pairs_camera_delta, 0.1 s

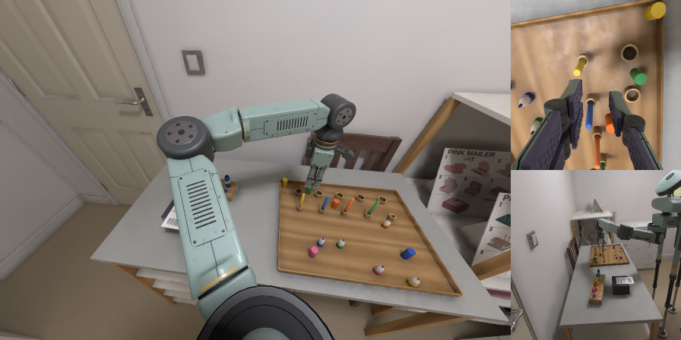R 199 34 592, -1 74 67, 28 -64 71, 28. Base. Camera 581, 0 -74 -67

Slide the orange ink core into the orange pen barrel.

position x=+54 y=+10 z=-10 rotation rx=+0.1 ry=+0.3 rz=-0.3
